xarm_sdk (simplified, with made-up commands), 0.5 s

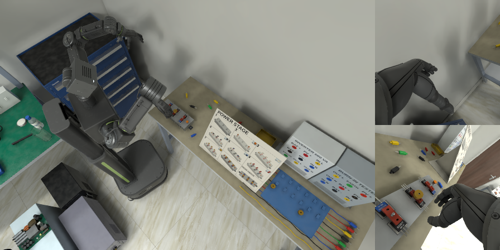R 390 -95 97, -1 0 -100, 39 -92 0, 34, tips 12 16 104, 18 63 105, 3 63 105, -11 63 102, -23 65 91. L 449 331 312, 0 0 -100, -100 0 0, 81, tips 13 10 103, 18 -89 104, 3 -90 105, -11 -90 102, -24 -88 86. Base. Camera 174 -779 1211, 21 42 -88, 83 -56 -7
right.set_servo_cartesian([390.2, -94.8, 96.7, 179.9, 0.4, 22.8])
right.set_gripper_position(362)
right.move_thumb(12.2, 15.7, 104.4)
right.move_index(17.5, 62.7, 105.2)
right.move_middle(3.0, 62.6, 105.3)
right.move_ring(-10.8, 63.2, 102.5)
right.move_little(-23.3, 65.1, 91.5)
left.set_servo_cartesian([448.5, 331.4, 312.0, 179.8, -0.1, -90.0])
left.set_gripper_position(850)
left.move_thumb(12.6, 10.4, 103.3)
left.move_index(17.7, -89.1, 104.2)
left.move_middle(3.4, -89.5, 105.2)
left.move_ring(-10.5, -90.1, 102.1)
left.move_little(-23.7, -87.9, 85.7)
base.move(0.0, 0.0, 0.0)

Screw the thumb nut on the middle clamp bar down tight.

right.set_servo_cartesian([417.8, -95.4, 96.2, 179.9, 0.4, 57.6])
right.set_gripper_position(364)
right.move_thumb(12.2, 15.6, 104.4)
right.move_index(17.4, 63.0, 104.8)
right.move_middle(3.0, 62.8, 105.4)
right.move_ring(-10.7, 62.5, 102.4)
right.move_little(-23.1, 65.0, 91.3)
left.set_servo_cartesian([448.2, 331.3, 312.2, 179.9, -0.1, -90.0])
base.move(-0.1, 0.0, 0.0)
